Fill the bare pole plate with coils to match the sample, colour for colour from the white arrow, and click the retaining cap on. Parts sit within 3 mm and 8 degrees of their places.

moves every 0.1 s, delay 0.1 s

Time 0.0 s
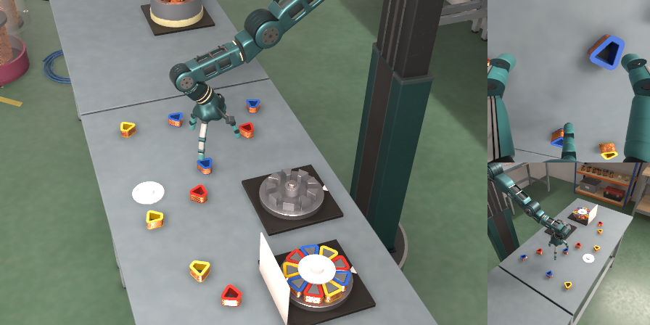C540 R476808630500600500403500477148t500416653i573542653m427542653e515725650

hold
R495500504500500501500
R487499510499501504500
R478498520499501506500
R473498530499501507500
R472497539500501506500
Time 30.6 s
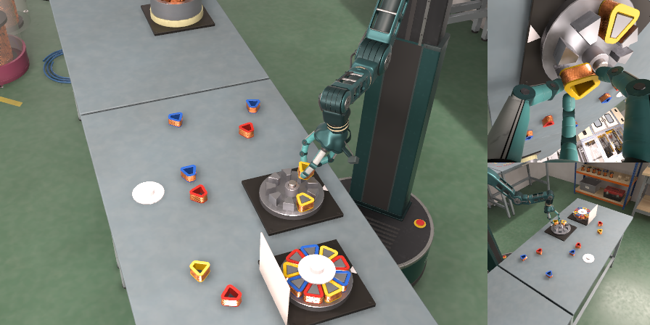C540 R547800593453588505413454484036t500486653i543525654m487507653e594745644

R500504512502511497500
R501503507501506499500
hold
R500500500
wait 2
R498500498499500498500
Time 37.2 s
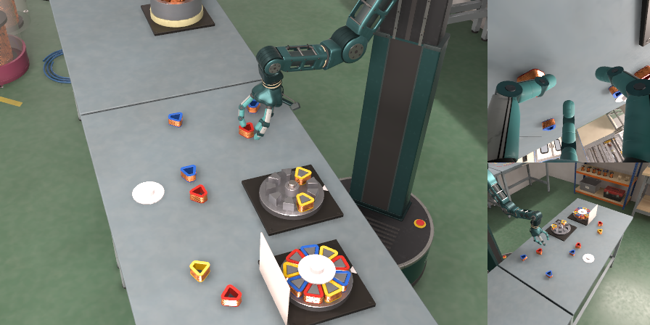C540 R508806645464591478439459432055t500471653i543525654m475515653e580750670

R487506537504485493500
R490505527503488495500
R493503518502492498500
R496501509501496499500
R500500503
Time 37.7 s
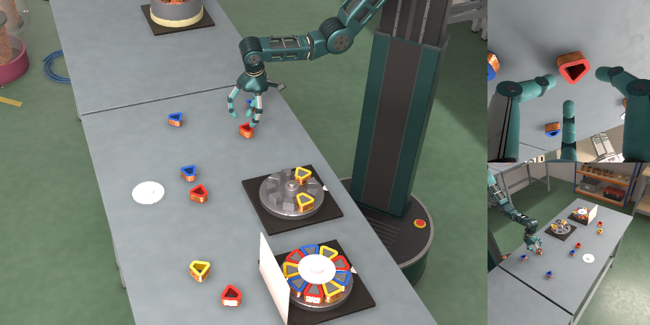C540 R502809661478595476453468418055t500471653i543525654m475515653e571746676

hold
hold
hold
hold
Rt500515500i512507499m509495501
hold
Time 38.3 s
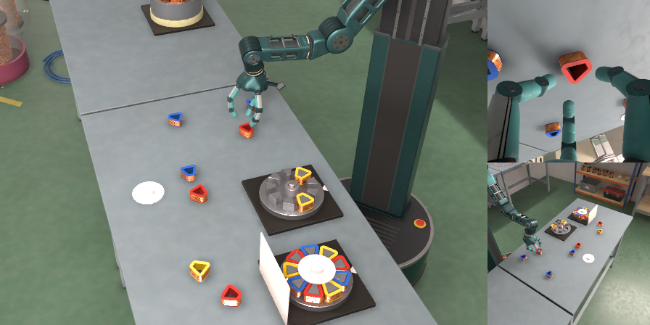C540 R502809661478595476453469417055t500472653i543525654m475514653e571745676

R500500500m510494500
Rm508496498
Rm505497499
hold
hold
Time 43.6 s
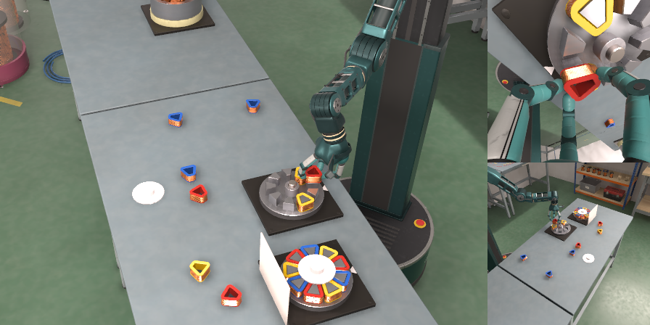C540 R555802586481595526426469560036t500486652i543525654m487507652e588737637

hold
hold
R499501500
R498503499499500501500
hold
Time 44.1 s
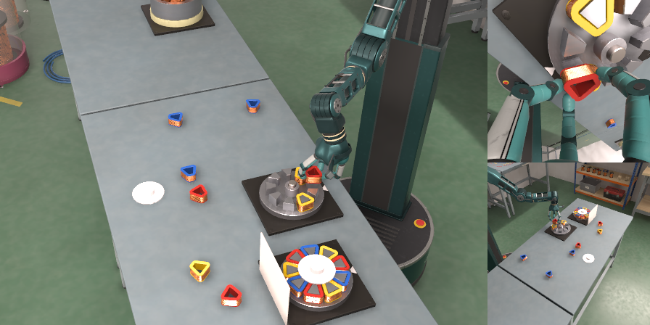C540 R554802585480595525427469560036t500486652i543525654m487507652e588737637

R500502500
R500503501
R500504501
R500504500
R500505499
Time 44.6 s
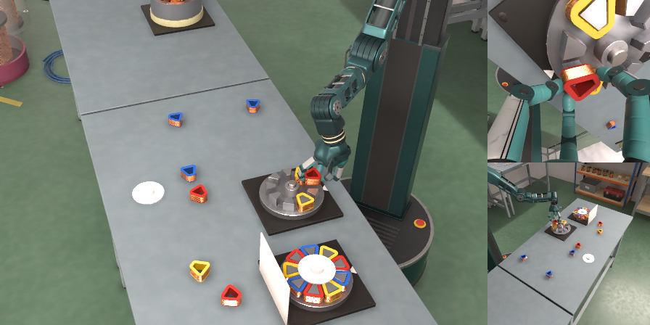C540 R554804585480595525427468560036t500486652i543525654m487507652e588737637

R500509500
R500511500
R500511500
R500510500
R500506500
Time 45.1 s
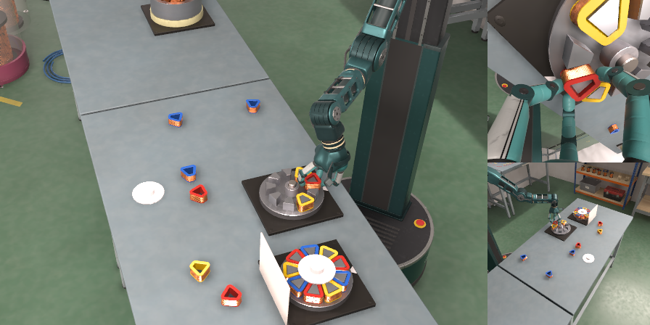C540 R554809585480595525427468560036t500486652i543525654m487507652e588737637

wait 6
R499499500
hold
hold
Rt500486499i500500501m492505499
Rt500490497i500500501
Rt500490496i499500500m492505498
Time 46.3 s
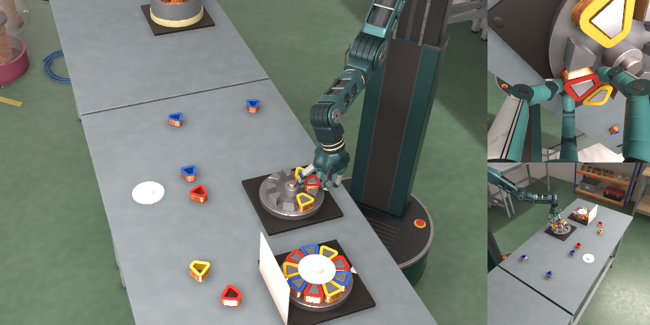C540 R554810585480595525427468560038t500483652i543525654m486508652e587736636

R500500500t500492500m491505499
Rt500496502i500500499m493504501
Rt500499503m497502502
Rt500502502m500500502
hold
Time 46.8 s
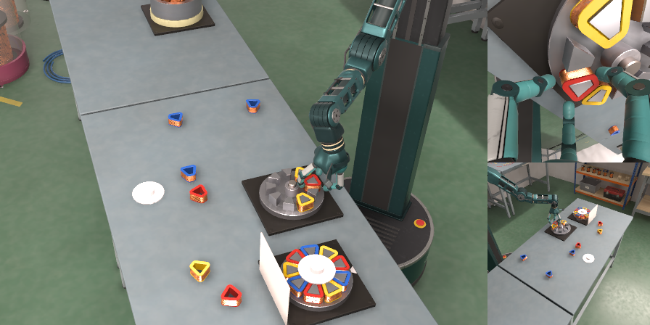C540 R554810585479595525427468560055t500471651i543525654m474515651e587736636

hold
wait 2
R500497500
R499492500
R499486500
R498482501500499500500
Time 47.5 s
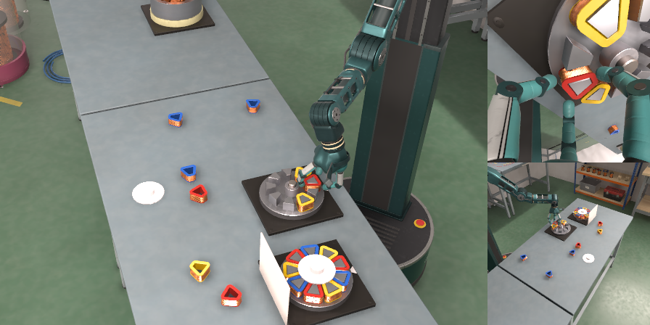C540 R554808585479595525427468560054t500472653i543525653m475514652e588736636

R490483504499491503500t500499500
R480486509497482506500
R472491519496473508500
R469496528497466510500
R471500535498463510500m499500500
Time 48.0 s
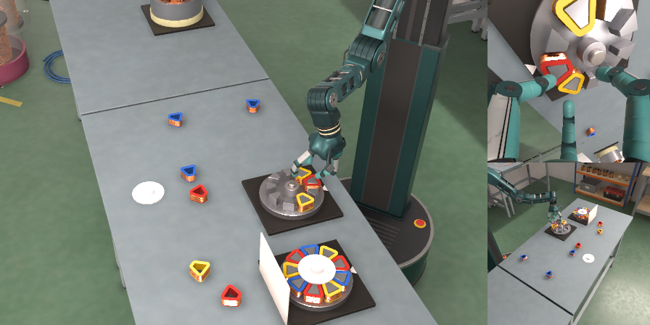C540 R546801589467593514417465542054t500471653i543525653m475514652e588741642

R474503540498463510500
R477505541499465510500
R480505541499466509500
R482504540500467509500
R483504539501468509500
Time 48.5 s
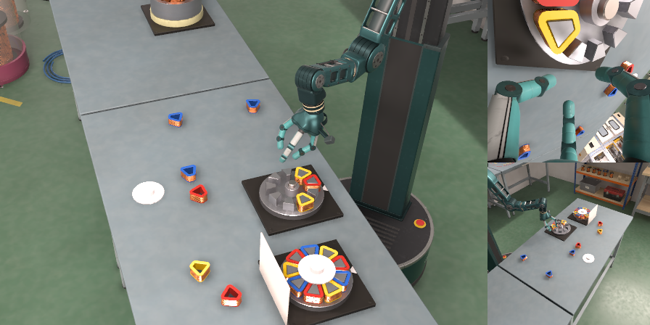C540 R532802609452586482415450486055t500471653i543525653m475515652e592753662

R485504539503469507500
R487503539504469505500
R488503540505469503500
R489503540506469502500
R491503541507469500500
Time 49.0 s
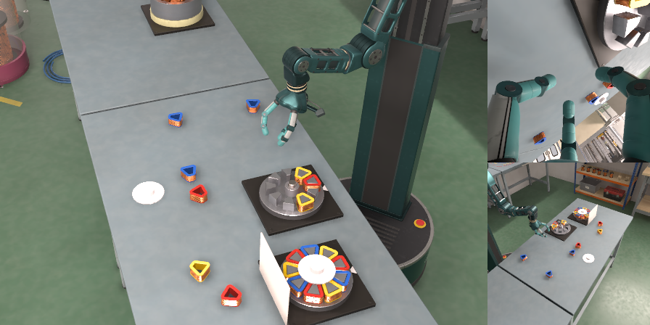C540 R525803630460582459443443441055t500471653i543525653m475515652e595757674

R492503542507469498500
R492503542507468496500
R491502542506467495500
R489502543505465495500
R488502544505464495500
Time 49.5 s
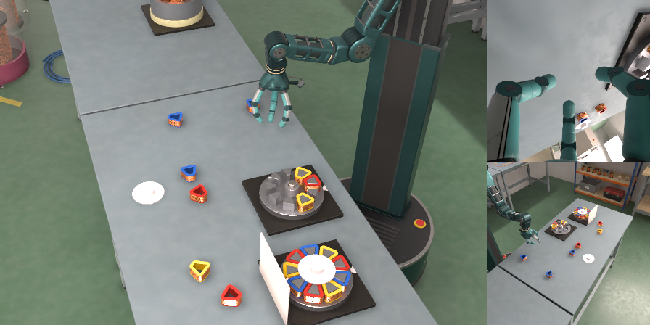C540 R521805653491588454485453413055t500471653i543525653m475515652e587755680

R486503545504462495500
R484503545503461496500
R483503544503461497500
R483504543503462497500
R485504538503467498500
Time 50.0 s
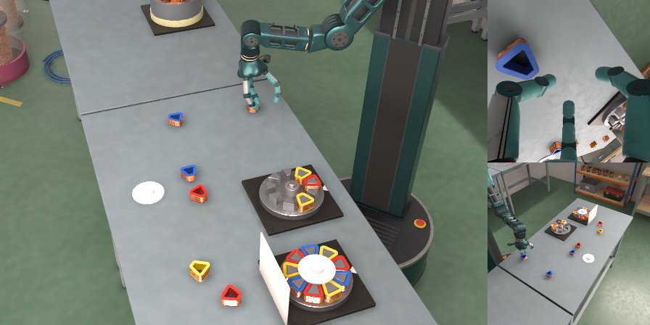C540 R515807677528590466542457420055t500471653i543525653m475515652e572747686

R488504531502473499500
R492503522502480499500
R494502515501486500500
R497501508501493501500
hold
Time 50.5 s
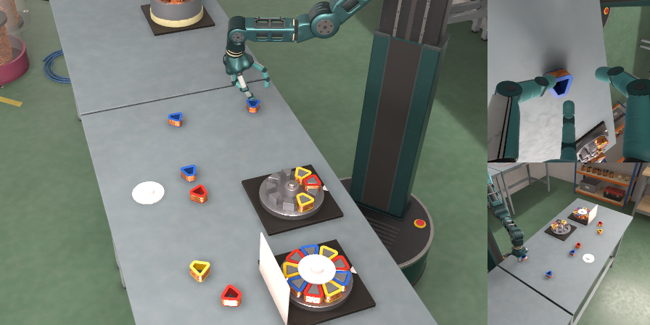C540 R510808693543589486572457446055t500471653i543525653m475515652e563740690

hold
R500500499500500500500
hold
hold
Rt500510500i491495499m489507500
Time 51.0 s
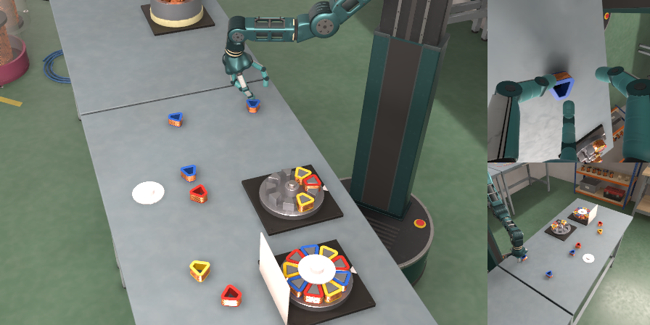C540 R509809694543589487573457447055t500471653i543525653m475515652e563740690

Rt500515500i489494502m482510502
Rm482511502
Ri490494502m482510500
Ri488493500m486508498
Ri487492499
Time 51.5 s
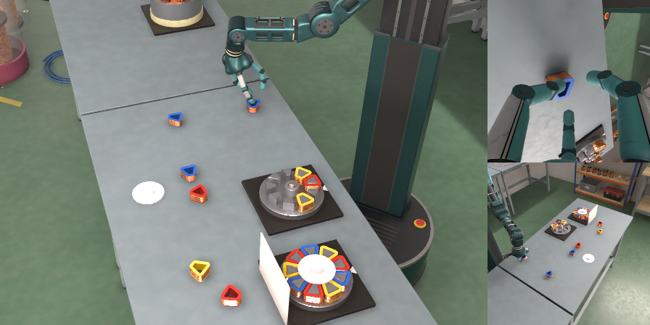C540 R509809694543589487573457447052t500486653i530517655m452528654e563740690

Ri486492498m495503499
Ri488493498
hold
Ri496498499
hold
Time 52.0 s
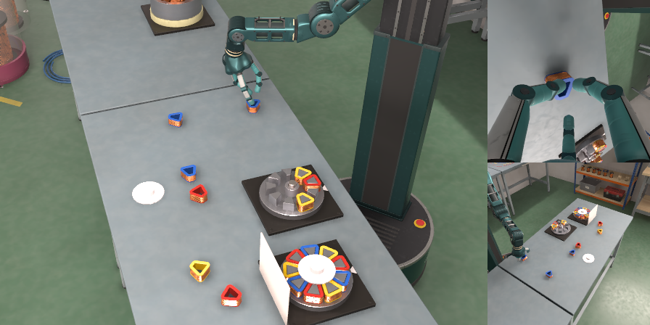C540 R509809694543589487573457447044t500486653i513507653m445531653e563740690

hold
R502506502500501500500
R503513505
R503517504
R500517501
R499515498
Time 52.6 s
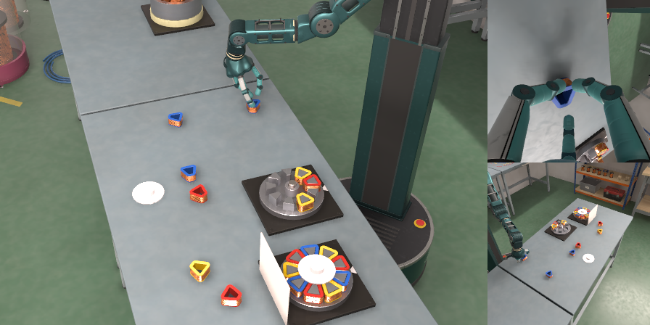C540 R510813695543589486572457446044t500486653i512507653m445532653e563740691

R499510497
R500505498
hold
hold
Rm510495500
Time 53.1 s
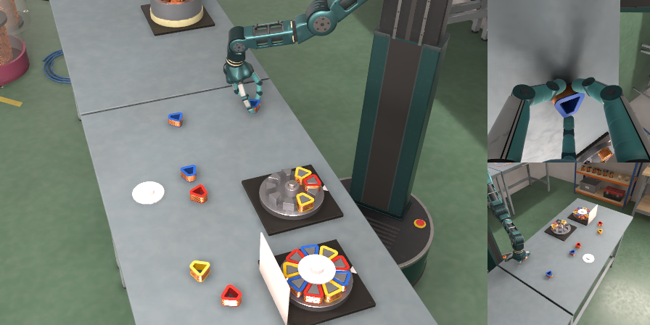C540 R510818694543589487572457446044t500486653i512507653m445532653e561738691

Rm518489500
Rm518490500
Rm516491500
Ri500500499m517490498
R501500500i499500498m518490497
Ri498499498
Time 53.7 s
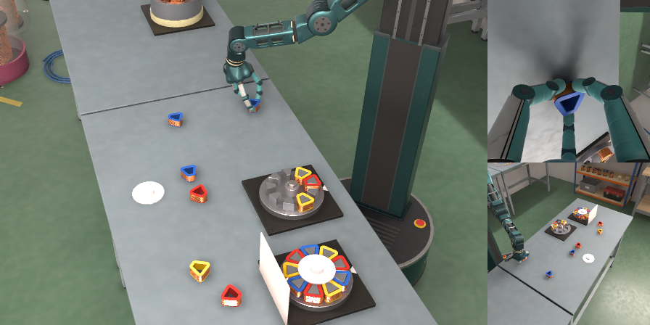C540 R510818694543589486573457446036t500486653i513507653m457525654e561738691

Rt500501499
Rt500502498i496498498
hold
hold
hold
R500497500
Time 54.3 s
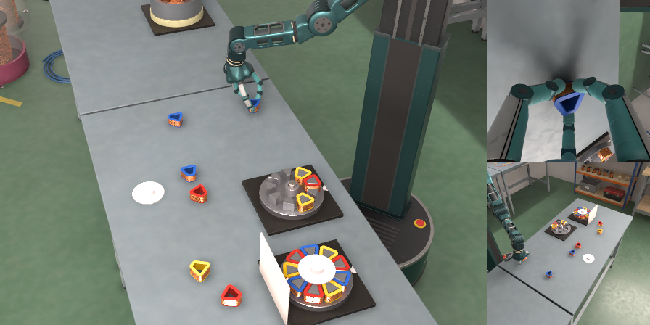C540 R510818694543589486572457446036t500485652i513507652m457525653e561739691

R500493500
R500488500
R501485497500501500500
R504486486500506499500
R509491473499512498500
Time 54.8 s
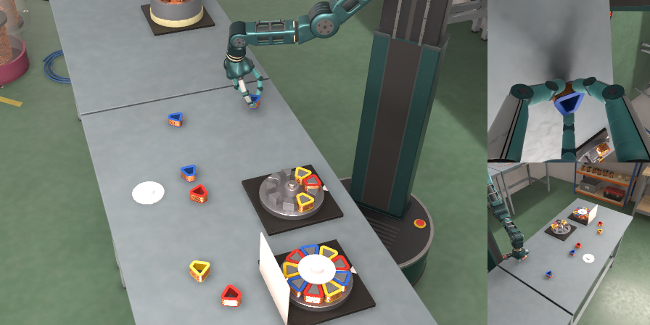C540 R510813693542590486572457445036t500485652i513507652m457525653e563740690

R515493459499519498500
R518492449499523498500
R520491445499525499500
R521491445500525499500
R520492446499524499500
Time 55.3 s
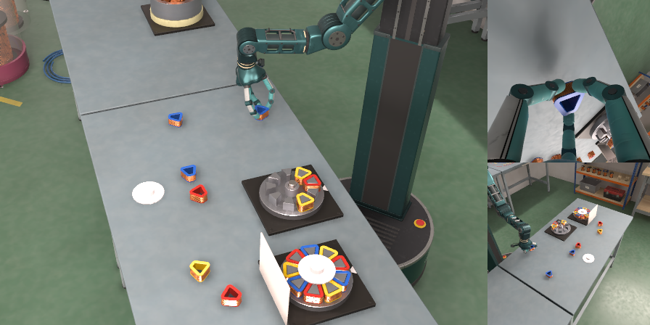C540 R518808668535588469545455423036t500485652i513507652m457525653e570746683

R518493445498524499500
R517493444498524500500
R516494444498523501500
R514494443497522502500
R512494442496521502500
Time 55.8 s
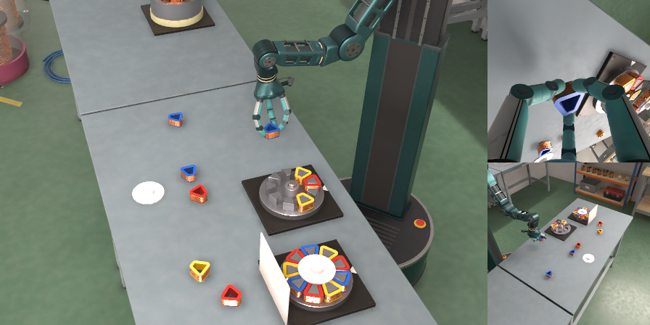C540 R527805638517588455509454412036t500485652i513507652m457525653e579750673

R512494443495521502500
R512493443495521501500
R514493443496521500500
R515493443497521499500
R518493444498522498500
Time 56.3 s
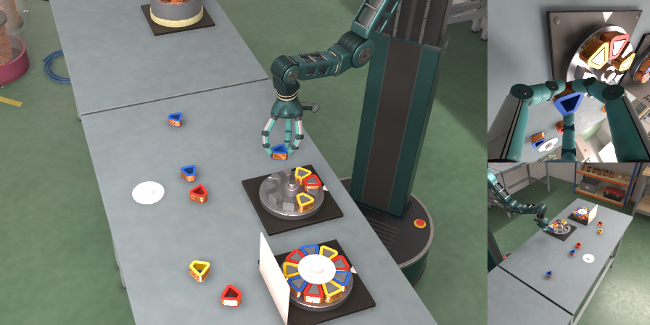C540 R533801607496585447477448418036t500485652i513507652m457525653e584750663

R522492445499524497500
R526494447500525497500
R529496451502526496500
R530501462503524496500
R528506474504520496500
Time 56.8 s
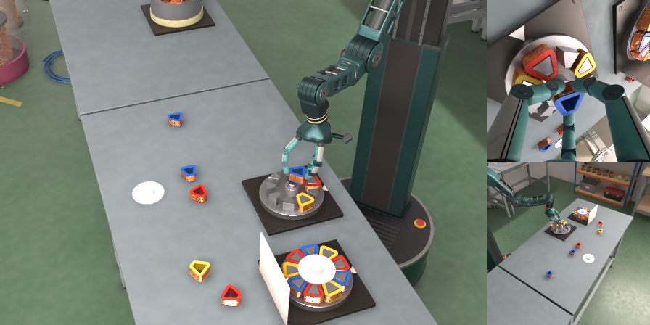C540 R545799579478586455440451436036t500485652i513507652m457525653e587744647

R522508485503515497500
R516506492502511498500
R508503497
R502500499500501499500
hold
